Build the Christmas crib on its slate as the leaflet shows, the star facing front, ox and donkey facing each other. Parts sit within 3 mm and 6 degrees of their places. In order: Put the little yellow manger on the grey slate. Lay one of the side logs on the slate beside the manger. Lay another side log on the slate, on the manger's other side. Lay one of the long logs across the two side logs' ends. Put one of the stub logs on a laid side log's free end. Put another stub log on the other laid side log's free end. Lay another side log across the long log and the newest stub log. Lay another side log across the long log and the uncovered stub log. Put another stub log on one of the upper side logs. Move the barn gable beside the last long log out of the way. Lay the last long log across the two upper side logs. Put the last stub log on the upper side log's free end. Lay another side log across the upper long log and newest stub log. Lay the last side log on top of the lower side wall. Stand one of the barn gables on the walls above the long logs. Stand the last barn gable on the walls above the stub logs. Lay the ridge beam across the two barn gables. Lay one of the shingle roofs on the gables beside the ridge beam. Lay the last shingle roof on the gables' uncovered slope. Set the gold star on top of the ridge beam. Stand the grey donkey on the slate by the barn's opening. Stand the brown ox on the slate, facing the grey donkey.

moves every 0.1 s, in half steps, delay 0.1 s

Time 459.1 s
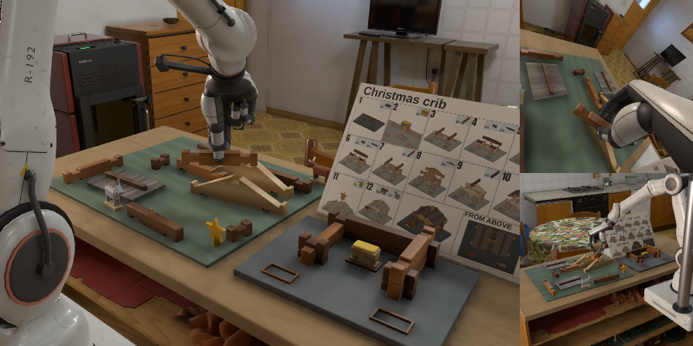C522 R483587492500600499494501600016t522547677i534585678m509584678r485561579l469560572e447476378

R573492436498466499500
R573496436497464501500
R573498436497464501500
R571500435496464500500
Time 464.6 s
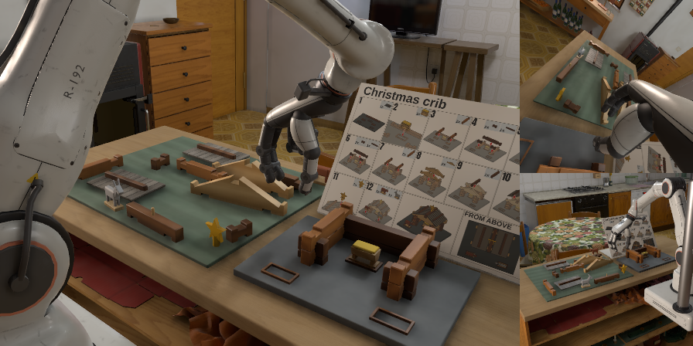C522 R514591468501600497439503579061t521525676i534608678m509608678r486557594l470556585e470484384

R425494574504534500500
R424496576504534500500
R425498574504534500500
R425500574504532500500
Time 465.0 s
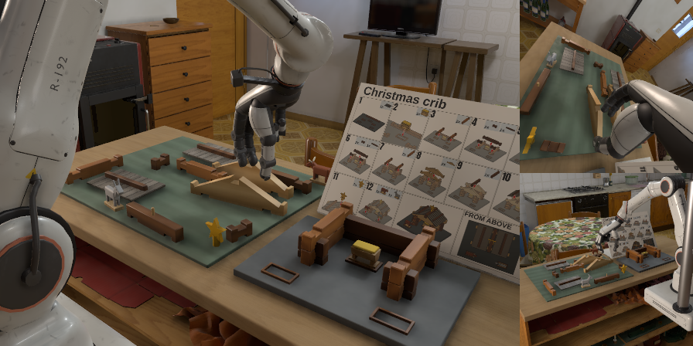C522 R499590485500600497461503592061t521525676i534608678m509608678r486557594l470556585e460481384

R424500576504532500500
R424502576504534500500
R427502573504534500500
R428504571505532498500
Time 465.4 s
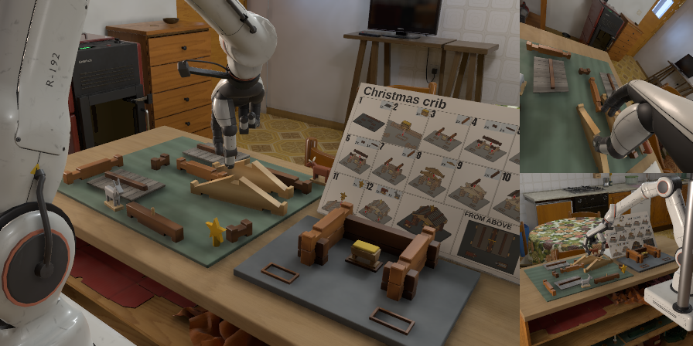C522 R483591502499600497485503599061t521525676i534608678m509608678r486557594l470556585e453480388

R434504567505528498500
R437504560504526500500
R441506557503526499500
R443508556503524499500
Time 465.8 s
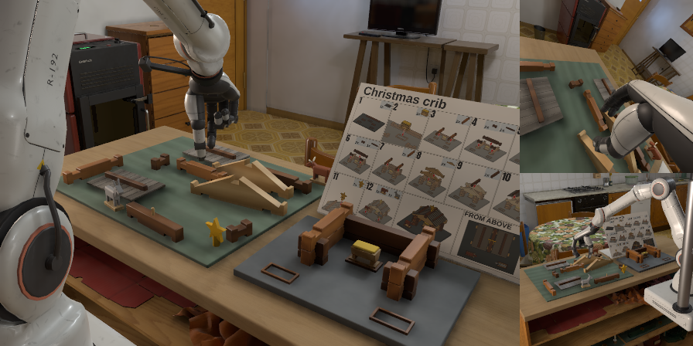C522 R469593516499600497507503600061t521525676i534608678m509608678r486557594l470556585e448482394

R446508555503524499500
R443510556503526499500
R440512559503526497500
R436516562503526497500
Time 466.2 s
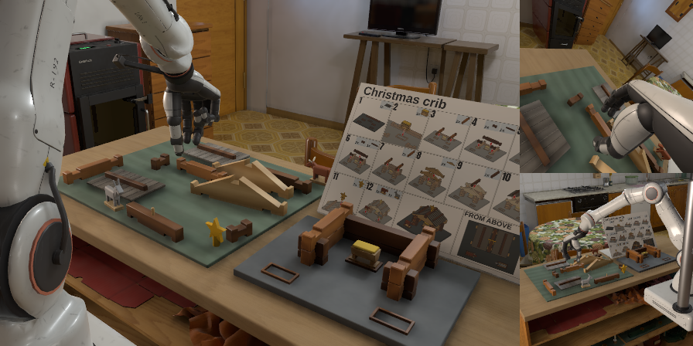C522 R457595529499600498526502597061t521525676i534608678m509608678r486557594l470556585e443486402

R435520566503528499500
R435528566503530499500
R442536558503526499500
R457536545503520499500
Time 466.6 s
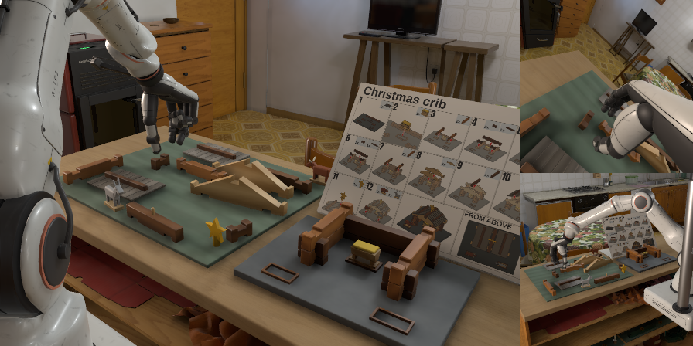C522 R444601543499600498546502589061t521525676i534608678m509608678r486557594l470556585e436496414

R476528525503512499500
R490518509
R500508500
R501500498
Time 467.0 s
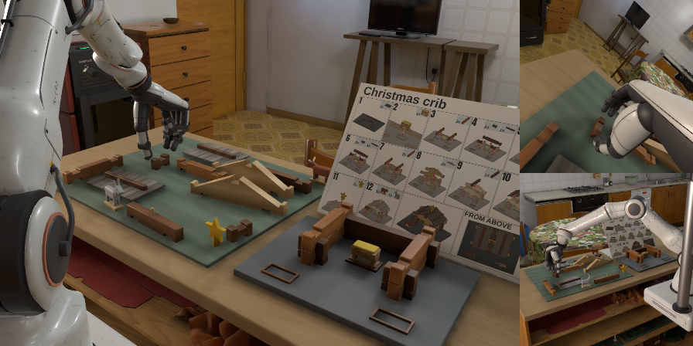C522 R439606548499600499553501585061t521525676i534608678m509608678r486557594l470556585e432503422

hold
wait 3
R502496496
R503496497
hold
